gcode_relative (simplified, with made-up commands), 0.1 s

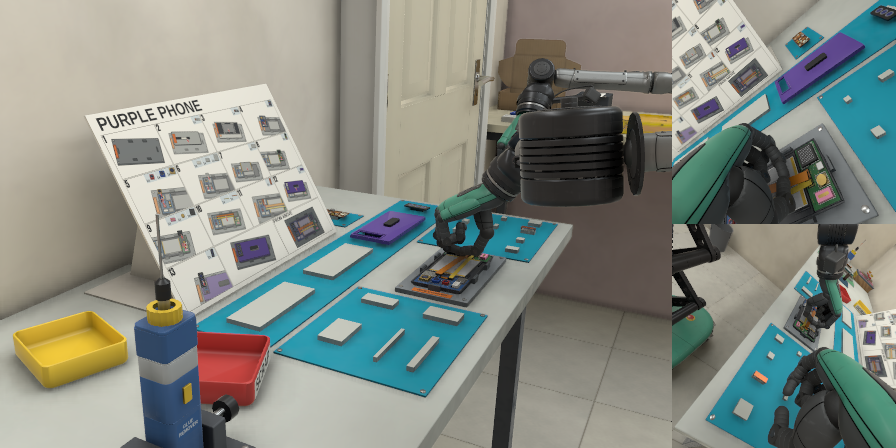R 510 -319 925, 0 -1 -100, -1 100 -1, 5, tips 18 32 106, 18 61 108, 6 43 74, -10 40 66, -21 39 60. L 540 -41 870, 0 0 -100, -100 -9 0, 0, tips 17 -40 106, 20 -51 108, 6 -44 65, -10 -42 58, -22 -41 52. Base. Camera 216 945 1263, 46 -83 -31, -87 -49 1

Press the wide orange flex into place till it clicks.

T1 G91 G1 X0.0 Y0.0 Z0.0 A0.0 B0.0 C0.0 S4.9
T2 G91 G1 X-0.3 Y6.3 Z-1.1 A0.0 B0.0 C0.0 S0.2
